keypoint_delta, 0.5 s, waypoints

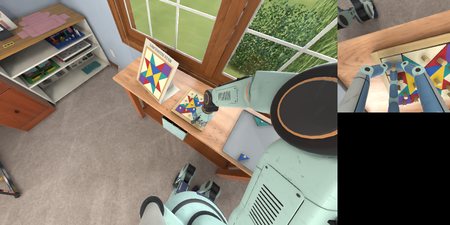R 194 648 263, 0 100 0, -14 0 99, 10, tips 0 -14 147, 11 6 147, -11 6 147. Base. Camera 689, 0 90 44, 100 0 0

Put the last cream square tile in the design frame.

R500500500501500489498501510t500496500i505503500m495503500
